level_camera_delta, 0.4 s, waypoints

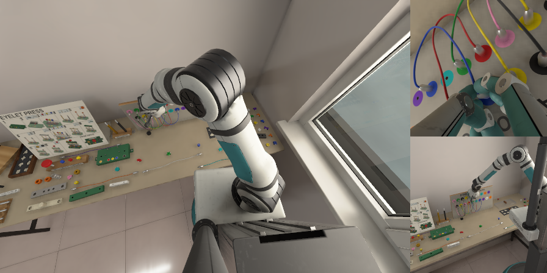R -276 634 537, -15 81 57, -21 -59 78, 35, tips 0 28 100, 6 -4 143, 13 19 149, -18 19 146, -7 -4 144. Base. Camera 837, 0 87 49, 100 0 0

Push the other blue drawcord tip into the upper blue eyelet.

R496499513500500500505t500500500i483507487m502507501r509509501l518506487 B500500500
